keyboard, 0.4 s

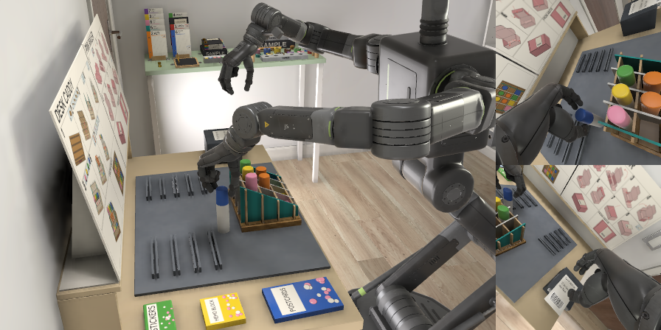R -37 437 1430, 0 100 0, -90 0 -45, 38, tips 15 20 124, 23 73 125, 6 74 126, -10 40 66, -21 39 59. L -72 551 1012, 0 100 0, 83 0 -56, 39, tips 15 -20 125, 23 -74 125, 7 -74 126, -10 -40 66, -22 -39 59. Base. Camera 676, -1 44 90, 100 2 0

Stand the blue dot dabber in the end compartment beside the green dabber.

L> f2 x16 thumb 0 -5 0 index 0 6 0 middle 0 7 0
